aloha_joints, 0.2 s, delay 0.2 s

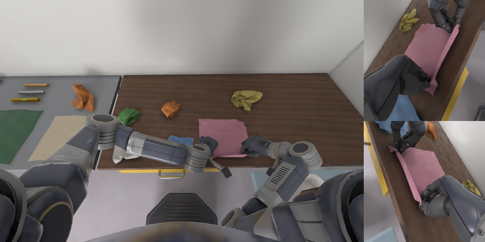R joints 82 -6 -35 107 35 -97 -82, 341 -295 822, 3 0 -100, 76 65 3, 0, tips 15 49 120, 23 57 126, 3 55 125, -13 49 121, -27 51 110. L joints 4 53 -107 96 13 -69 78, 340 -119 822, 2 0 -100, -83 56 -2, 0, tips 15 -43 124, 22 -52 126, 5 -43 123, -12 -47 122, -28 -49 109. Torso joints 622. Base. Head 0 57. Camera 102 -1 1470, 54 0 -84, 0 -100 0
[0.069, 0.926, -1.873, 1.677, 0.220, -1.204, 1.359, 0.00, 0.015, -0.043, 0.124, 0.022, -0.052, 0.126, 0.005, -0.043, 0.123, -0.012, -0.047, 0.122, -0.028, -0.049, 0.109, 1.433, -0.102, -0.616, 1.860, 0.618, -1.698, -1.432, 0.00, 0.015, 0.049, 0.120, 0.023, 0.057, 0.126, 0.003, 0.055, 0.125, -0.013, 0.049, 0.121, -0.027, 0.051, 0.110, 0.622, 0.000, 0.000, 0.000, -0.001, 1.001]

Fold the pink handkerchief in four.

[0.069, 0.927, -1.873, 1.678, 0.224, -1.205, 1.355, 0.00, 0.020, -0.076, 0.105, 0.019, -0.030, 0.115, 0.005, -0.039, 0.120, -0.013, -0.049, 0.122, -0.028, -0.051, 0.110, 1.431, -0.100, -0.616, 1.860, 0.615, -1.698, -1.429, 0.00, 0.019, 0.071, 0.107, 0.020, 0.037, 0.117, 0.004, 0.046, 0.121, -0.013, 0.051, 0.122, -0.028, 0.053, 0.110, 0.622, 0.000, 0.000, 0.000, -0.001, 1.001]
